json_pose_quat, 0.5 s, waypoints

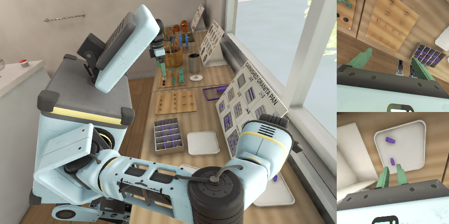R 591 -289 63, 0 1 -100, -25 -97 -1, 21. L 391 302 256, 1 0 -100, 0 -100 0, 110. Base. Camera 254 -605 659, 12 79 -60, 96 -24 -13
{"right": {"position": [0.591, -0.289, 0.063], "rotation": [0.006, -0.992, 0.128, 0.001], "gripper": 0.021}, "left": {"position": [0.391, 0.302, 0.256], "rotation": [0.001, -1.000, 0.000, -0.004], "gripper": 0.110}, "base": [0.000, 0.000, 0.000]}

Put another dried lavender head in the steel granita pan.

{"right": {"position": [0.593, -0.288, 0.023], "rotation": [0.001, -0.992, 0.128, -0.001]}, "left": {"position": [0.391, 0.301, 0.257]}}
